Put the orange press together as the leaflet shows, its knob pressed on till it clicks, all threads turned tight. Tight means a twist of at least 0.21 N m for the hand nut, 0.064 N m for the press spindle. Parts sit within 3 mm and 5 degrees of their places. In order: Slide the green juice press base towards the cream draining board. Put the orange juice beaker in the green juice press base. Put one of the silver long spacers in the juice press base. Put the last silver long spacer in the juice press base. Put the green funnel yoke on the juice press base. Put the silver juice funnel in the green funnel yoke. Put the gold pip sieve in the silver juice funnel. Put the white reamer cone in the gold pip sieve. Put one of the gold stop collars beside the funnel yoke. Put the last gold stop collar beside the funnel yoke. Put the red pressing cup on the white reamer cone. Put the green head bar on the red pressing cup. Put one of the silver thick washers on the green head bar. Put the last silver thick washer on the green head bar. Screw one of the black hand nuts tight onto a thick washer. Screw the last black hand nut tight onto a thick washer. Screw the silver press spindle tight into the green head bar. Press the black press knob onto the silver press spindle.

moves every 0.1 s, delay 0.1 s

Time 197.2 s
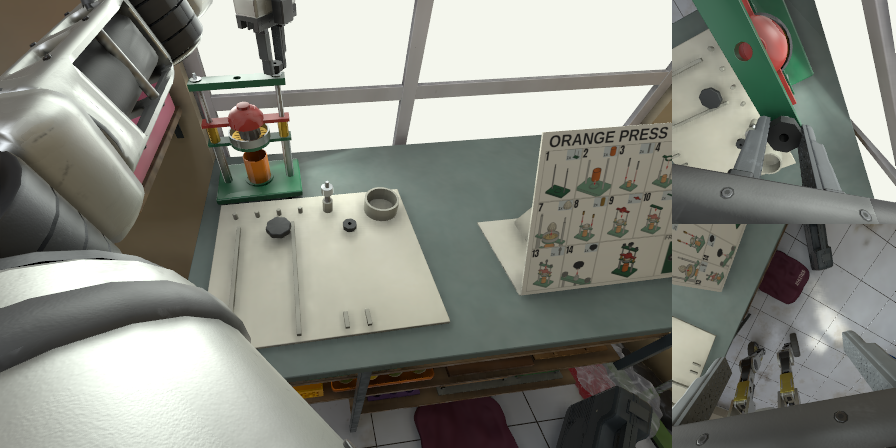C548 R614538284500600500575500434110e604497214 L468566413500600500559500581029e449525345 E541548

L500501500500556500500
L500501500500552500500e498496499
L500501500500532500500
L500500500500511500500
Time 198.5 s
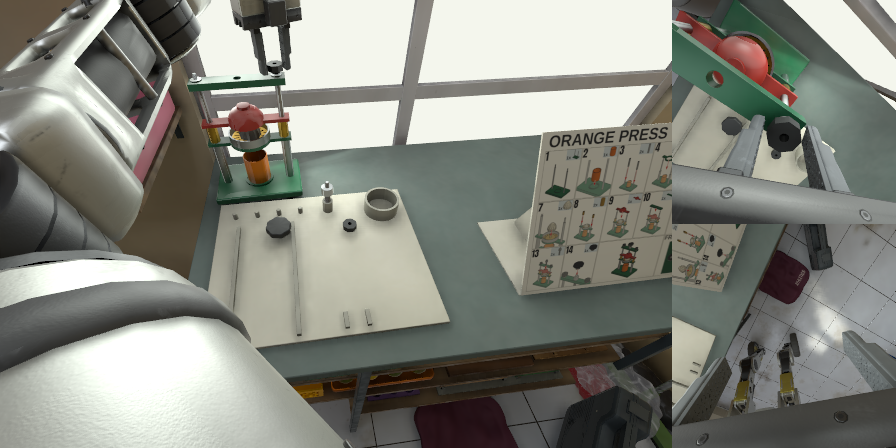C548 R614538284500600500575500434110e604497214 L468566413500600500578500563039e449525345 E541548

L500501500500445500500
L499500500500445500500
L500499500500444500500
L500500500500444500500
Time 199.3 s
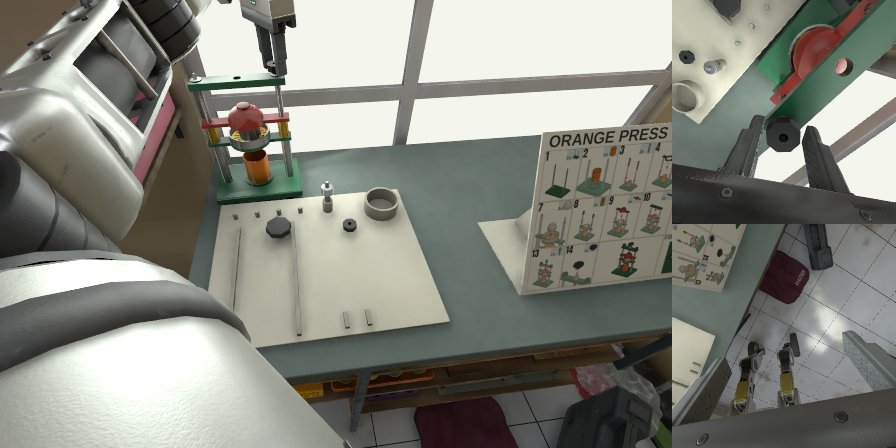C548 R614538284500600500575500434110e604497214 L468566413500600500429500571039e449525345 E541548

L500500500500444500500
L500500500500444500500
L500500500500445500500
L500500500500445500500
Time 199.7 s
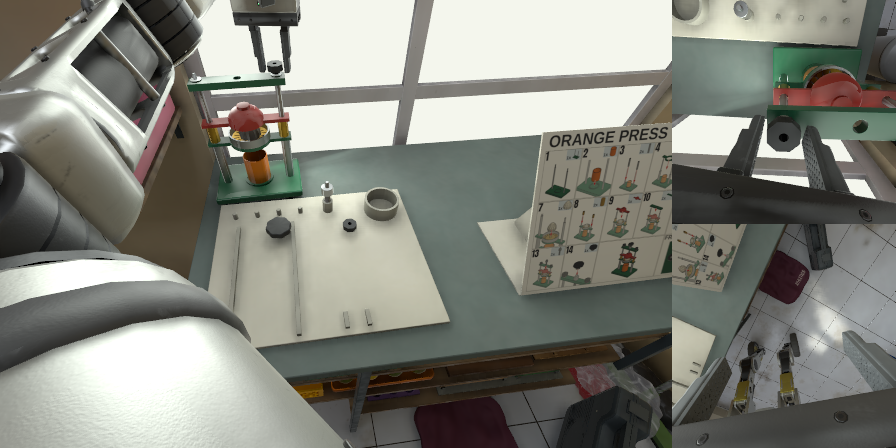C548 R614538284500600500575500434110e604497214 L468567413500600500400500494039e449526345 E541548

L500500500500444500500
L500500500500444500500e499499499
L500500500500445500500
L500500500501445500500
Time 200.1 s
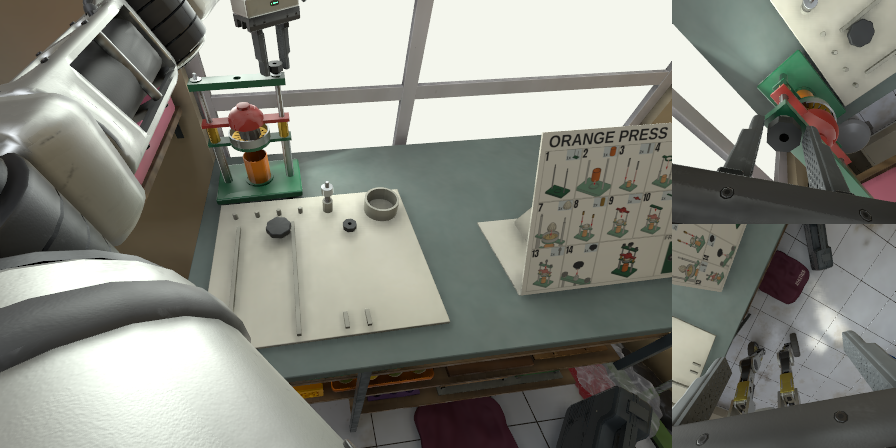C548 R614539284500600500575500434110e604497214 L468567413500600500437500422039e450527345 E541548

L500501500500444500500
L500500500500444499500
L501500500500445500500
L500500500500444500500e500498500
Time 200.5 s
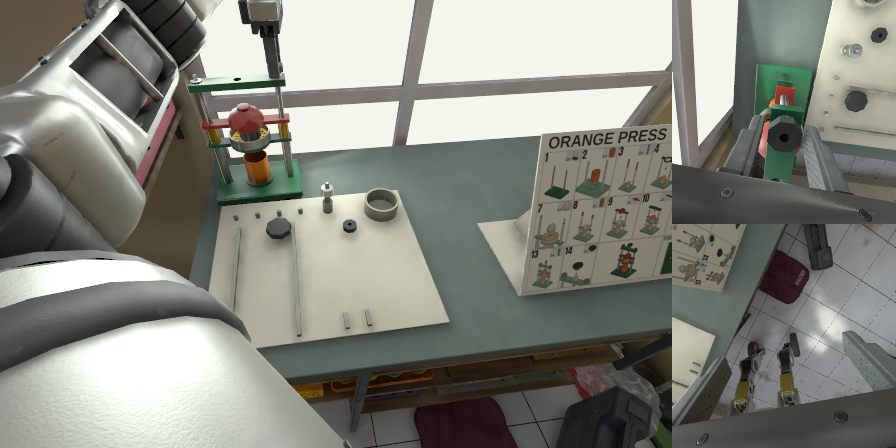C548 R614539284500600500575500434110e604497214 L468567413500600500526500403039e450528345 E541548

L500500500500448500500
L499499500500465500500
L501499500500484500480
L500500500500495500500
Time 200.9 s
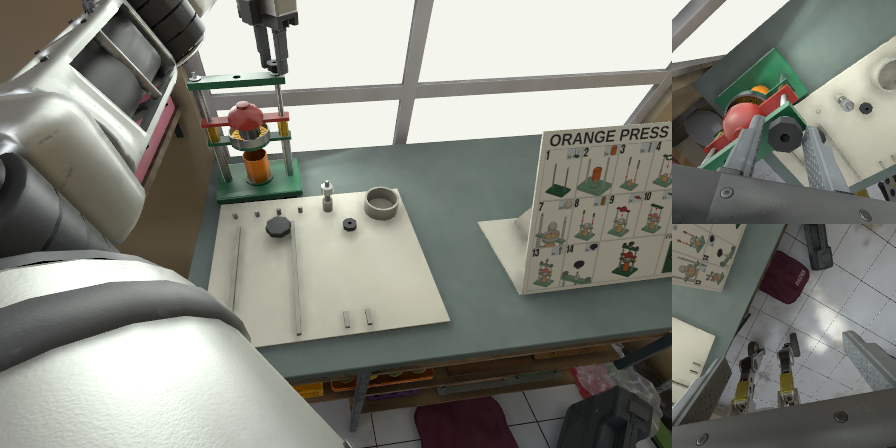C548 R614538284500600500575500434110e604496214 L468566413500600500576500435039e450526345 E541548

L500501500500503500500
L500501500500524500500
L500501500500544500500
L500501500500553500500
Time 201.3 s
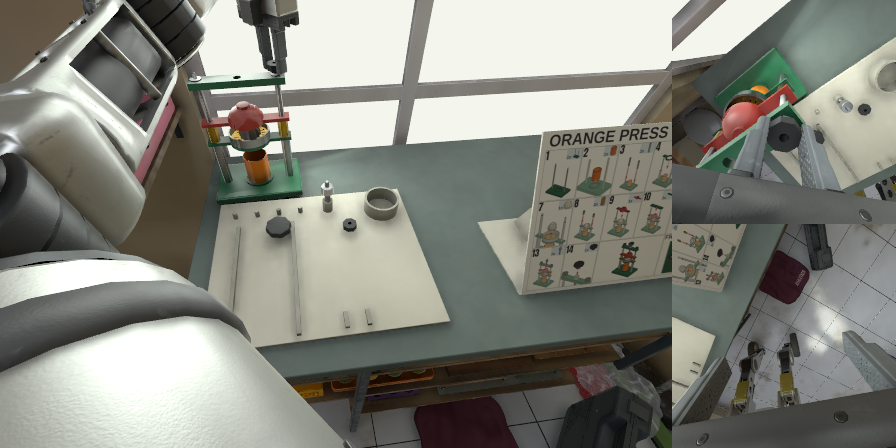C548 R614538284500600500575500434110e604496214 L468566413500600500569500428029e450527345 E541548

L500501500500555500500
L500501500500556500500
L500501500500556500500
L500501500500556500500e497496499
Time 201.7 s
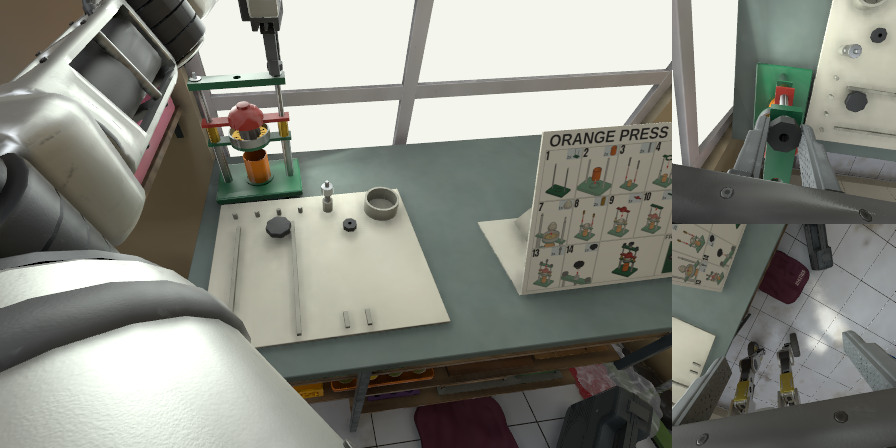C548 R614538284500600500575500434110e604496214 L468566413500600500495500400029e450527345 E541548

L500501500500556500500
L500501500500555500500
L500501500500555500500
L500501500500556500500
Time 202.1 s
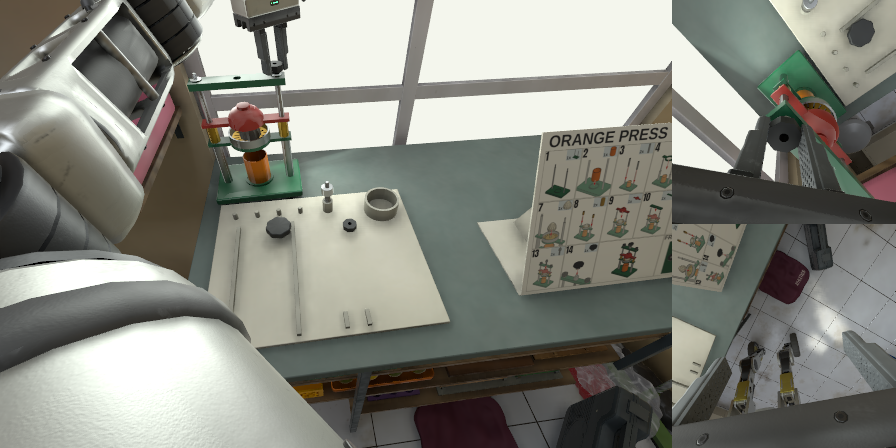C548 R614538284500600500575500434110e604497214 L468566413500600500422500437029e449526345 E541548

L500501500500556500500
L500501500500556500500
L500501500500556500500
L500501500500556500500
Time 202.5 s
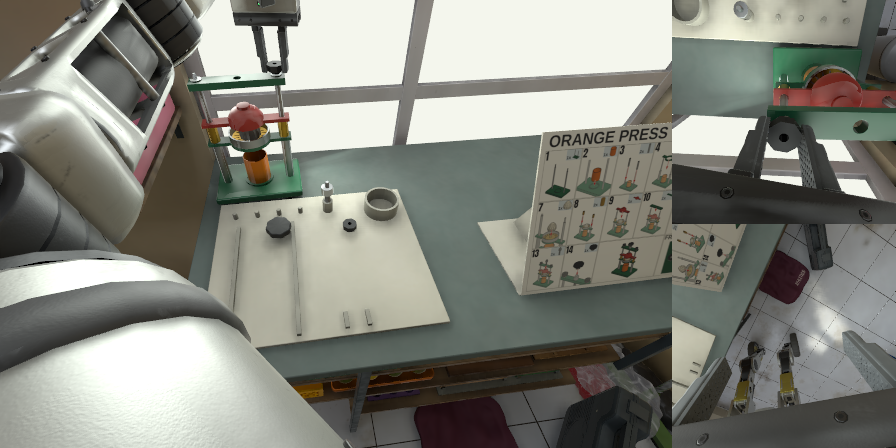C548 R614538284500600500575500434110e604497214 L468567413500600500401500516029e449526345 E541548

L500501500500555500500
L500501500500555500500
L500501500500556500500e498497499
L500501500500556500500
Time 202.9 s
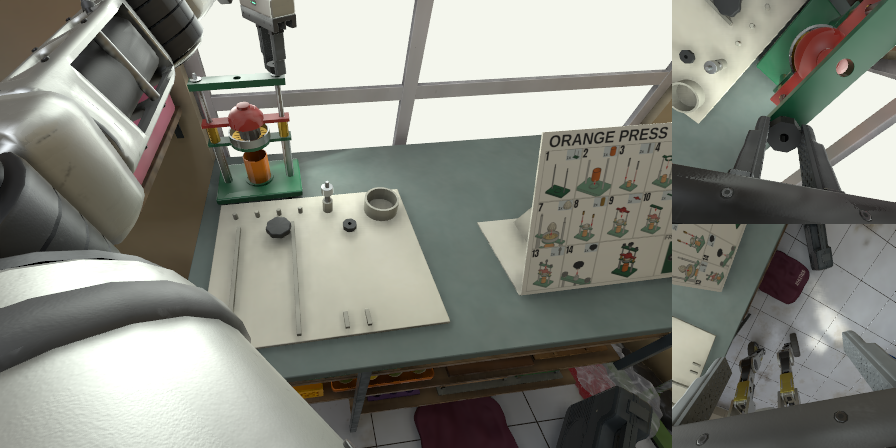C548 R614538284500600500575500434110e604497214 L468567413500600500445500584029e449526345 E541548

L500501500500556500500
L500501500500556500500
L500501500500555500500
L500501500500555500500
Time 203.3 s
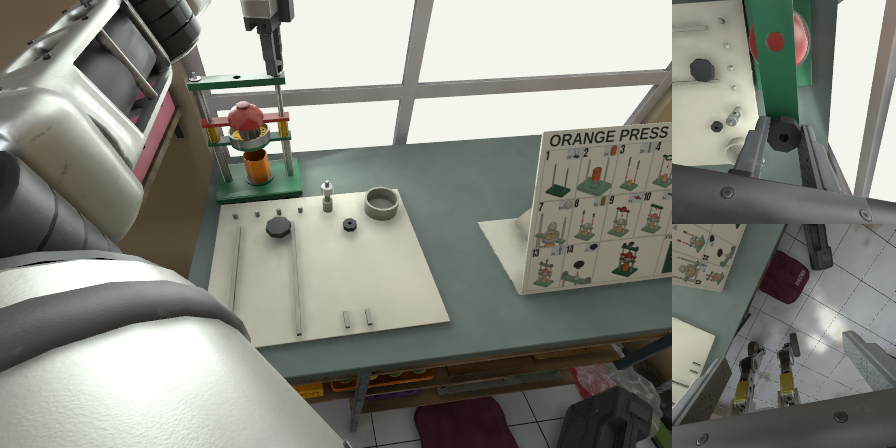C548 R614538284500600500575500434110e604496214 L468566413500600500526500597029e449525345 E541548

L500501500500556500500
L500501500500556500500
L500501500500552500500
L500501500500532500500
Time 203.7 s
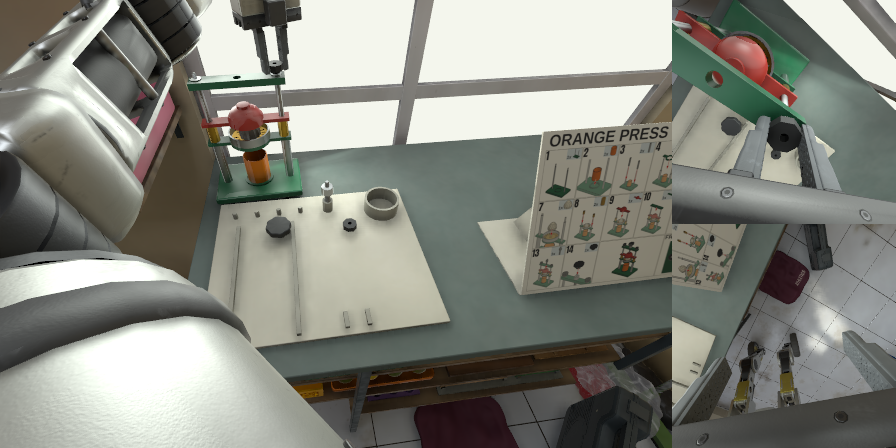C548 R614538284500600500575500434110e604496214 L468566413500600500589500546029e449525345 E541548

L500501500500512500500
hold
hold
L500501500500499500510
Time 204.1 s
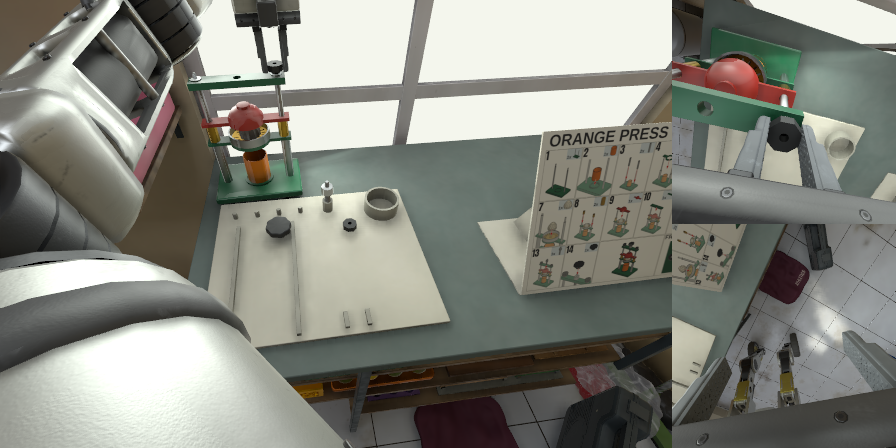C548 R614538284500600500575500434110e604496214 L468566413500600500598500517029e449525345 E541548

L500501500500495500500
L500500500500476500500e498496499
L499499500500455500500
L499499500500446500500
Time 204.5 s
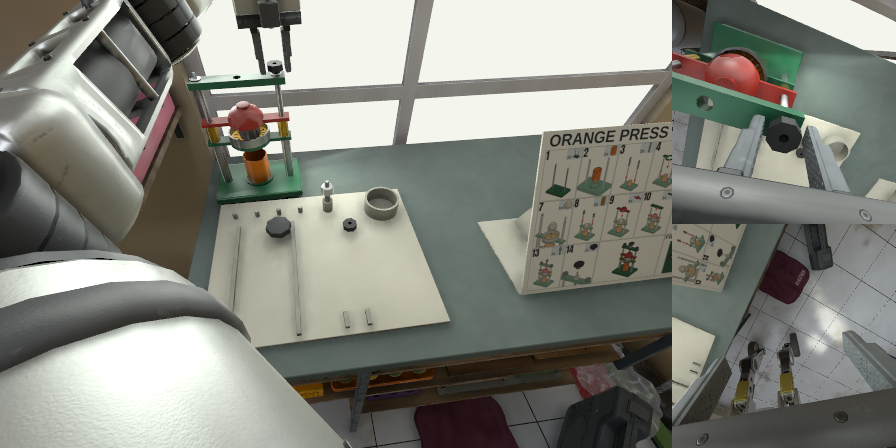C548 R614538284500600500575500434110e604496214 L468567413500600500595500532039e449525345 E541548

L500500500500444500500
L501500500500444500500
L500500500500445500500
L500500500500445500500
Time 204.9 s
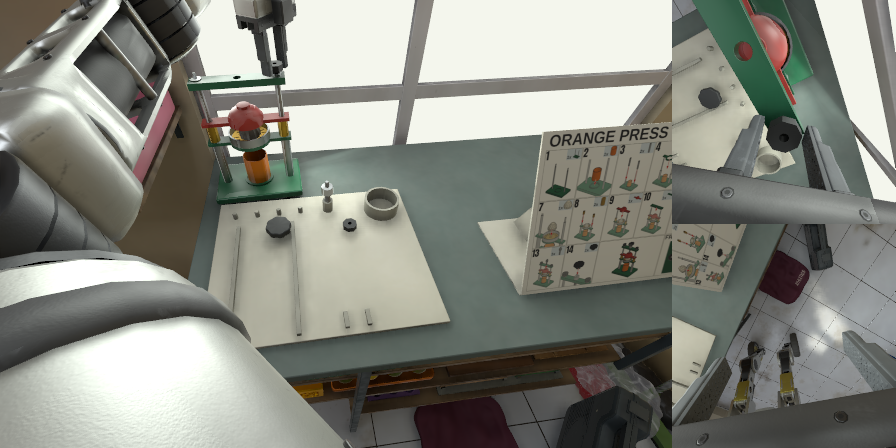C548 R614538284500600500575500434110e604496214 L468566413500600500540500592039e449525345 E541548

L500501500500444500500
L500500500500444500500
L500500500500444500500e500499500
L500500500500445500500
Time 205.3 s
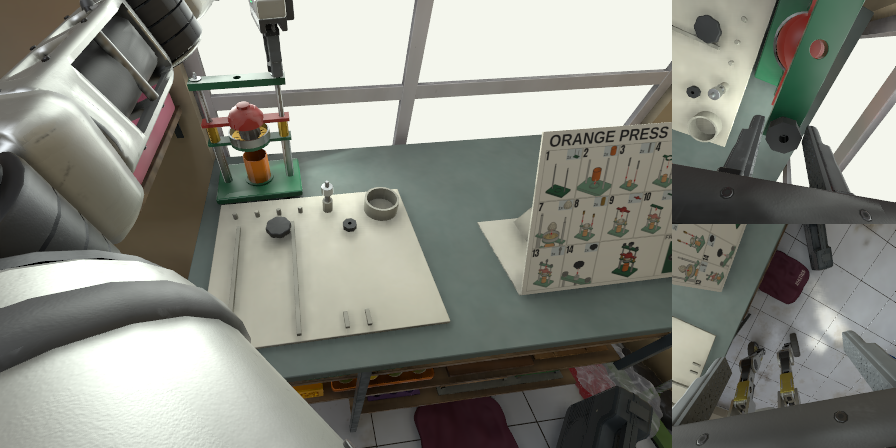C548 R614538284500600500575500434110e604496214 L468567413500600500450500586039e449526345 E541548

L500500500500445500500
L500500500500444500500
L500500500500444500500
L500500500500444500500
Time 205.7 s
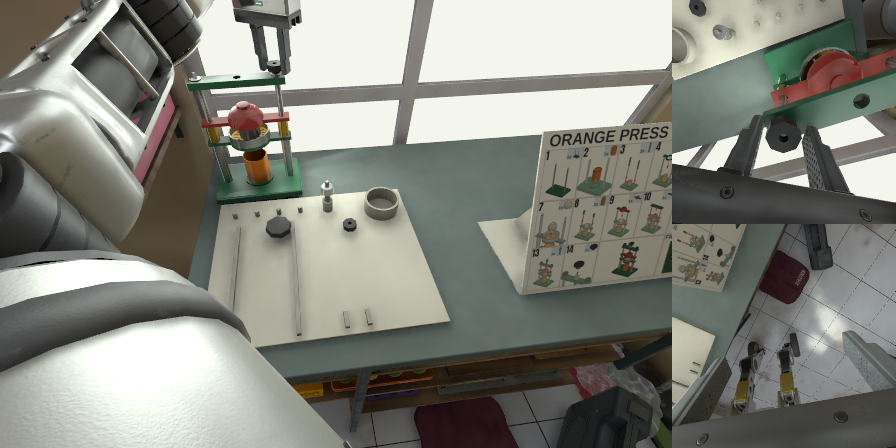C548 R614538284500600500575500434110e604496214 L468566413500600500405500531039e449526345 E541548

L500500500500445500500e499498499
L500500500500445500500
L500500500500444499500
L500501500500444500500
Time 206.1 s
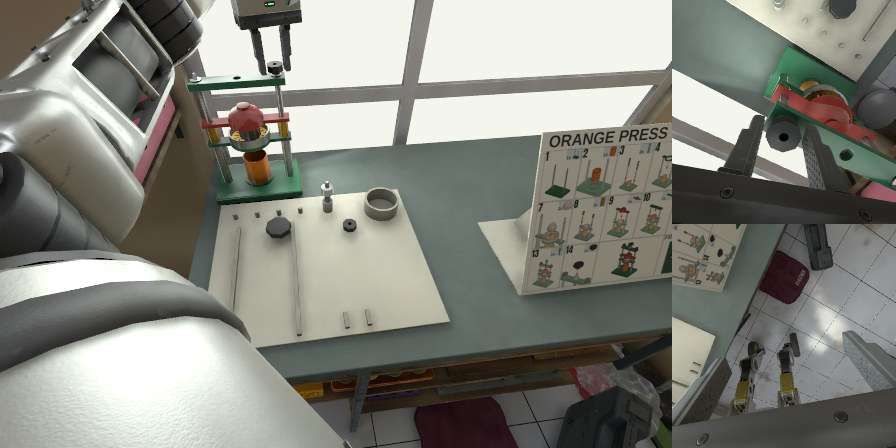C548 R614538284500600500575500434110e604497214 L468567413500600500413500450039e449526345 E541548

L500500500500445500500
L500500500500445500500
L500500500500444500500
L500500500500444500500e499499499
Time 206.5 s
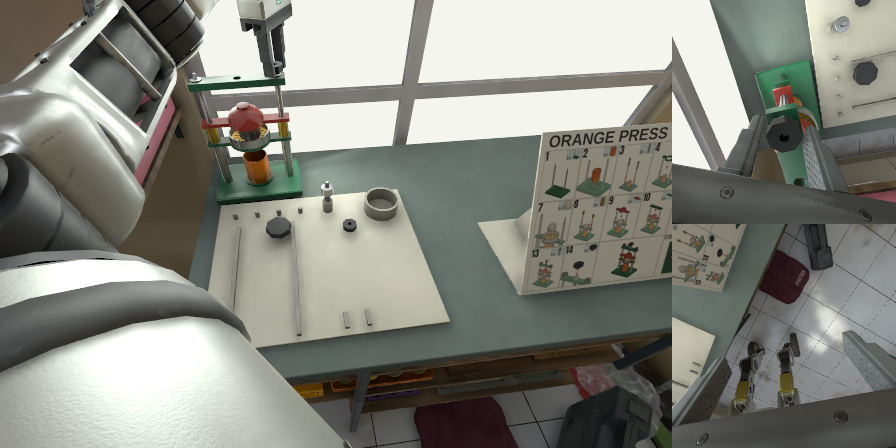C548 R614538284500600500575500434110e604497214 L468567413500600500479500402039e449527345 E541548

L500500500500444500500
L500499500500444500500
L500500500500448500500
L500501500500465500500
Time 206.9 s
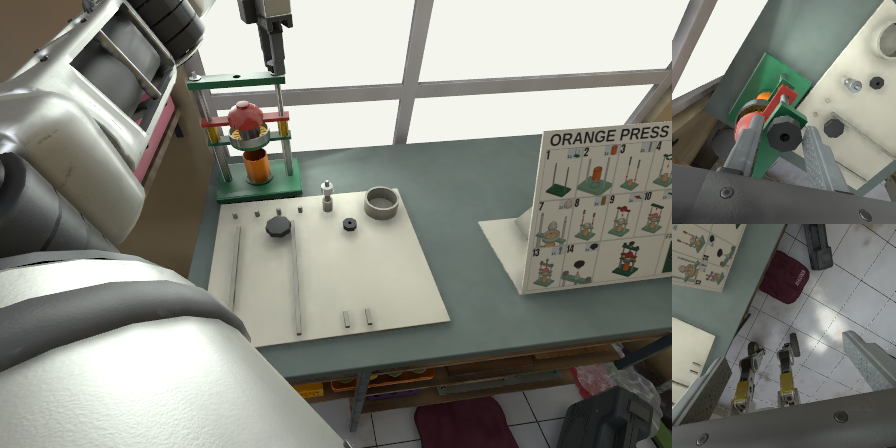C548 R614538284500600500575500434110e604496214 L468566413500600500559500420039e450526345 E541548

L500500500500484500480
hold
L500500500500504500500
L500500500501523500500
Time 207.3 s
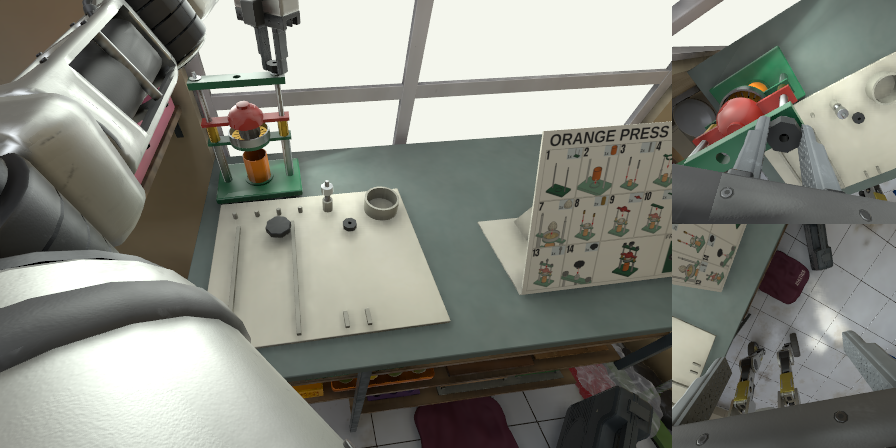C548 R614538284500600500575500434110e604496214 L468566413500600500582500443029e450527345 E541548

L500500500501544500500
L500500500500554500500
L500500500500555500500e499495499
L500500500501555500500
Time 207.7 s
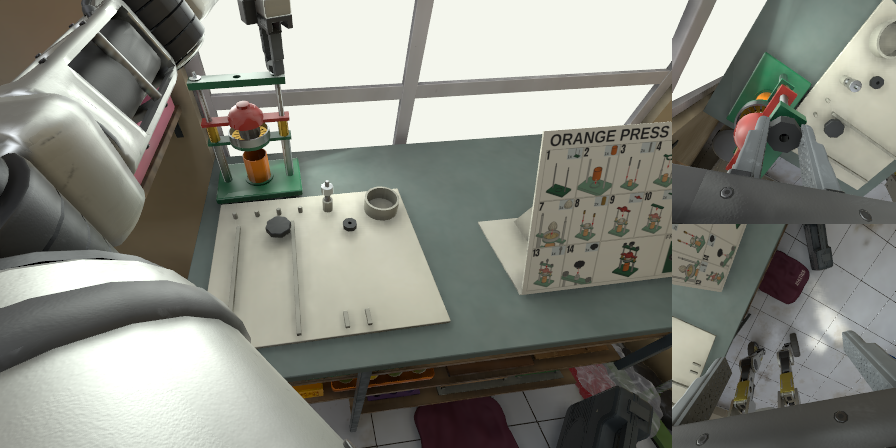C548 R614538284500600500575500434110e604496214 L468566413500600500531500405029e449526345 E541548

L500500500501556500500
L500500500501556500500
L500500500501556500500
L500500500501556500500
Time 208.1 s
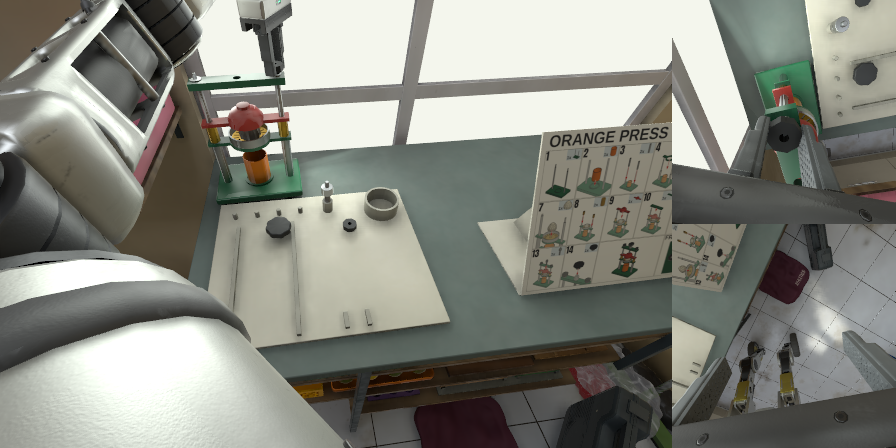C548 R614538284500600500575500434110e604496214 L468567413500600500459500409029e449526345 E541548

L500500500501556500500
L500500500500555500500
L500500500500555500500
L500500500500556500500
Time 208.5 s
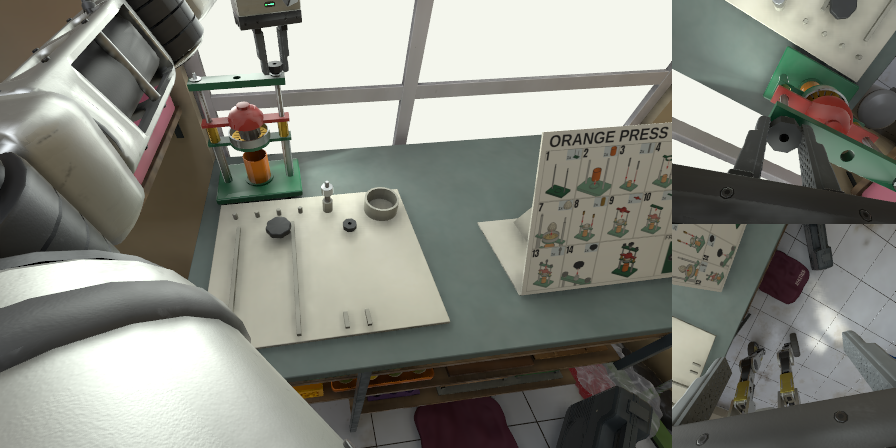C548 R614538284500600500575500434110e604496214 L468567413500600500405500469029e449526345 E541548

L500500500500556500500
L500500500500556500500e497497498
L500500500500556500500
L500500500500555500500
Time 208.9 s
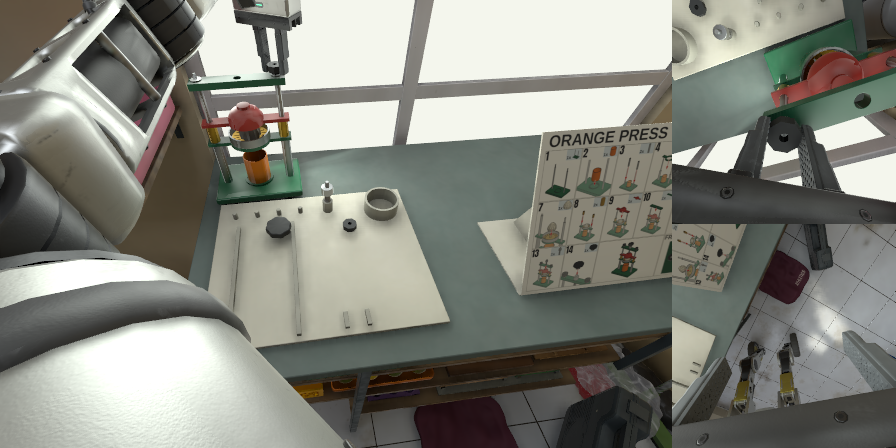C548 R614538284500600500575500434110e604497214 L468567413500600500413500550029e449526345 E541548

L499500500500555500500
L499500500500556500500
L499500500500556500500
L499500500500556500500
